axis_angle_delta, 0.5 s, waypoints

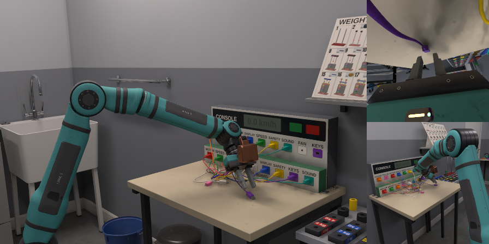R 798 -252 46, -1 -67 -75, 100 -1 -1, 27. Camera 67 -1405 531, 38 91 -18, 92 -39 -4

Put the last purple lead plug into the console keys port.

position: 0.0 -0.7 -2.5; rotation: 0.76 -0.02 0.65 6.0; gripper: 0.0
